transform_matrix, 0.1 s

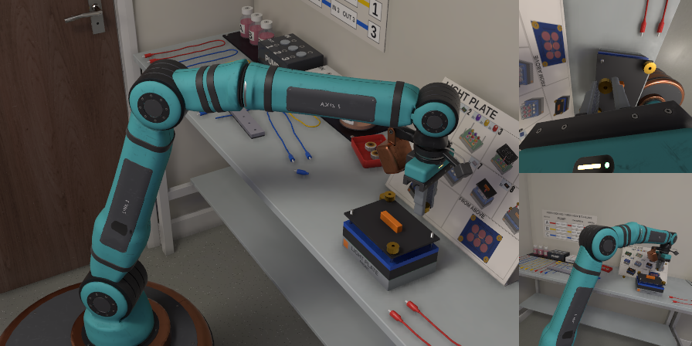R 652 -437 164, 0 1 -100, -90 -44 -1, 24. Base. Camera -118 -1504 1110, 30 77 -56, 93 -37 -2
matrix: 0.443 -0.897 0.002 0.652 -0.897 -0.443 0.013 -0.437 -0.010 -0.008 -1.000 0.164; gripper: 0.024
base: 0.000 0.000 0.000

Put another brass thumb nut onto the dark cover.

matrix: 0.638 -0.770 -0.001 0.664 -0.770 -0.638 0.004 -0.460 -0.004 -0.001 -1.000 0.141; gripper: 0.000
